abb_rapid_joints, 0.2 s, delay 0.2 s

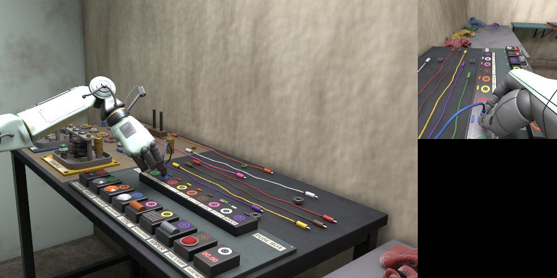R joints 22 -13 120 -40 -92 116, 368 -277 70, 43 -30 -85, -69 -72 -9, 0, tips 20 46 148, 21 72 150, 8 54 76, -13 51 67. Torso joints 753. Base. Camera -654 -830 476, 89 36 -27, 38 -93 2
MoveAbsJ [22.4,-12.5,119.8,-40.4,-92.4,116.1], vmax, fine, tool0;
g_MoveTo 0.0;
Set_thumb [19.6,46.3,148.5];
Set_index [21.2,71.6,150.3];
Set_middle [8.2,53.7,75.9];
Set_ring [-13.4,51.2,67.2];
Set_torso [752.7];
Set_base [0.0,0.0,0.0];

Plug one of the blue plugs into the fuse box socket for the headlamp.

MoveAbsJ [22.3,-12.6,118.6,-40.3,-91.7,116.9], vmax, fine, tool0;
Set_thumb [20.6,63.9,142.5];
Set_index [24.2,53.6,144.3];
Set_middle [8.1,53.5,76.6];
Set_ring [-13.4,52.2,67.2];
Set_base [-0.1,0.0,0.0];
